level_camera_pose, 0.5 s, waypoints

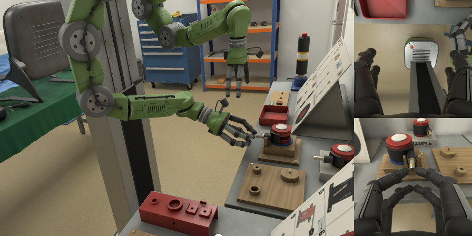R 188 484 803, 82 41 -40, -44 0 -90, 9, tips 18 -14 146, 18 12 146, -18 8 144, -18 -7 145. L 188 368 985, 0 100 0, -42 0 -91, 126, tips 18 74 147, 18 -74 147, -18 -74 147, -18 74 147. Base. Camera 536, -5 43 90, 99 11 0
R547621451582541460456500410009t500500500i500500500m500500500r500500500 L547592496500600500458500409126t500500500i500500500m500500500r500500500 B500500500

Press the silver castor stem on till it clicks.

R533611457582541460456500410050t500481500i500521500m500524502r500475502
